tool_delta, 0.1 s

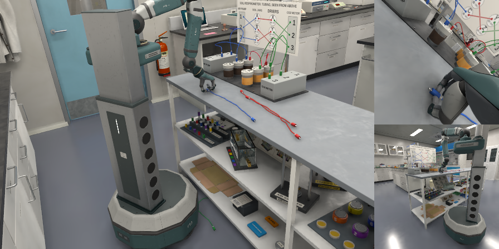R 75 642 1712, 1 100 -2, 92 0 39, 3, tips 17 33 106, 18 59 107, 6 44 69. Base. Camera 1437, -4 44 90, 100 8 0

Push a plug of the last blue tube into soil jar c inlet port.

R501500501499512518498t500501500i500499500m500500500 B500500500
